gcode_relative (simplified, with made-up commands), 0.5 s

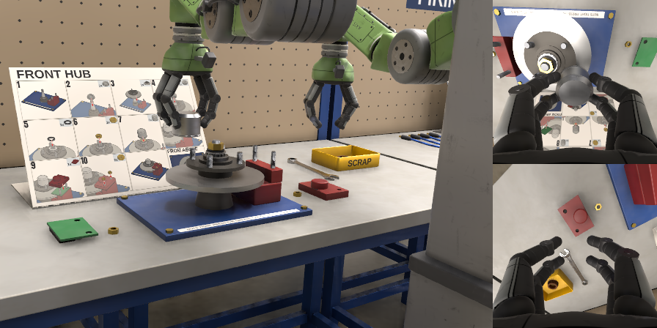R 541 -282 165, 0 0 -100, 51 86 0, 37, tips 18 -27 146, 18 26 147, -18 27 147, -18 -26 147. L 545 87 187, 1 0 -100, 0 100 0, 42, tips 18 29 146, 18 -29 146, -18 -28 146, -18 27 146. Base. Camera -407 579 364, 81 -54 -24, -55 -84 5

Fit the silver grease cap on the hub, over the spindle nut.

T1 G91 G1 X-0.1 Y-0.7 Z-0.1
T2 G91 G1 X-18.2 Y-50.7 Z7.7 A0.0 B0.0 C0.0 S27.2
